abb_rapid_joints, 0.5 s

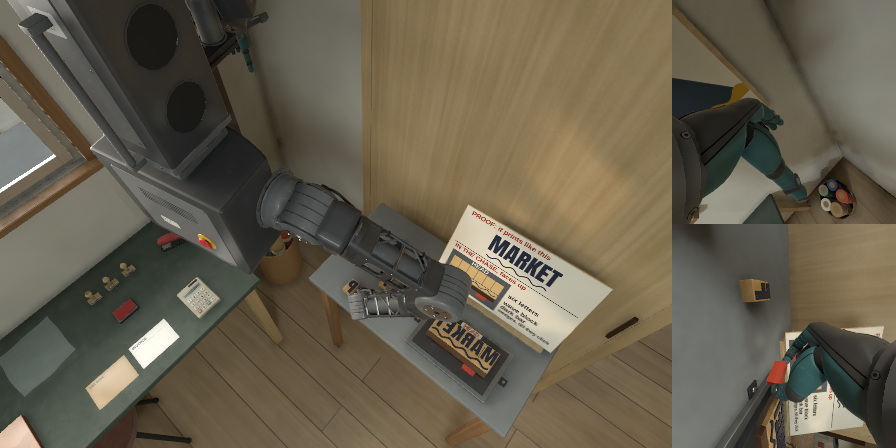R joints 17 67 -106 107 -39 -85 90, 198 -457 56, 14 -73 -67, 98 18 2, 21, tips 15 22 124, 16 71 125, 7 44 64, -10 42 56. L joints -34 135 39 119 86 -86 119, 496 301 526, 1 -1 -100, -49 -87 0, 96, tips 15 12 123, 21 -106 124, 4 -106 125, -13 -107 122. Torso joints 745. Base. Camera -300 -553 1300, 44 32 -84, 50 -86 -6
T_ROB_R: MoveAbsJ [17.1,67.5,-105.9,106.6,-39.4,-84.6,89.5], vmax, fine, tool0;
T_ROB_R: g_MoveTo 20.8;
T_ROB_R: Set_thumb [15.1,21.9,124.2];
T_ROB_R: Set_index [15.5,71.4,125.1];
T_ROB_R: Set_middle [6.6,44.0,63.5];
T_ROB_R: Set_ring [-9.9,42.4,56.3];
T_ROB_L: MoveAbsJ [-34.4,135.0,39.3,118.5,86.4,-85.7,119.4], vmax, fine, tool0;
T_ROB_L: g_MoveTo 96.0;
T_ROB_L: Set_thumb [15.0,12.0,123.1];
T_ROB_L: Set_index [21.1,-105.7,124.2];
T_ROB_L: Set_middle [4.0,-106.2,125.3];
T_ROB_L: Set_ring [-12.5,-106.9,121.5];
Set_torso [744.8];
Set_base [0.0,0.0,0.0];

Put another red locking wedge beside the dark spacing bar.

T_ROB_R: MoveAbsJ [14.8,68.4,-93.1,110.7,-11.0,-98.0,99.1], vmax, fine, tool0;
T_ROB_R: g_MoveTo 5.8;
T_ROB_R: Set_thumb [16.2,38.5,120.8];
T_ROB_R: Set_index [16.6,54.6,121.1];
T_ROB_R: Set_middle [6.6,44.3,63.4];
T_ROB_R: Set_ring [-9.9,42.6,56.1];
Set_base [-0.1,-0.2,0.0];
